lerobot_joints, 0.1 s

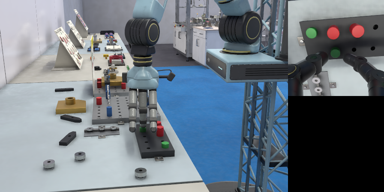R joints -33 33 11 117 -12 30 -35, 486 384 67, 0 0 -100, 4 100 0, 28, tips 0 -27 176, 30 122 159, 0 24 178, -30 125 157. Torso joints 537. Base. Camera 522 1415 427, -4 -96 -27, -100 4 -1
{"j1.pos": -33.1, "j2.pos": 33.3, "j3.pos": 10.8, "j4.pos": 117.4, "j5.pos": -11.8, "j6.pos": 30.0, "j7.pos": -35.2, "grip.pos": 18, "thumb_x.pos": 0.0, "thumb_y.pos": -26.9, "thumb_z.pos": 176.0, "index_x.pos": 30.3, "index_y.pos": 122.2, "index_z.pos": 159.3, "middle_x.pos": 0.0, "middle_y.pos": 24.3, "middle_z.pos": 178.2, "ring_x.pos": -30.3, "ring_y.pos": 124.9, "ring_z.pos": 156.6, "t1.pos": 536.8, "forward.pos": 0.0, "left.pos": 0.0, "turn_left.pos": 0.0}

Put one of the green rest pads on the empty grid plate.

{"j1.pos": -33.3, "j2.pos": 34.5, "j3.pos": 10.4, "j4.pos": 117.4, "j5.pos": -12.1, "j6.pos": 29.0, "j7.pos": -34.9, "grip.pos": 18, "thumb_x.pos": 0.0, "thumb_y.pos": -26.7, "thumb_z.pos": 175.9, "index_x.pos": 30.3, "index_y.pos": 125.4, "index_z.pos": 156.1, "middle_x.pos": 0.0, "middle_y.pos": 24.1, "middle_z.pos": 178.2, "ring_x.pos": -30.3, "ring_y.pos": 125.1, "ring_z.pos": 156.7, "t1.pos": 536.7, "forward.pos": 0.2, "left.pos": 0.0, "turn_left.pos": 0.0}
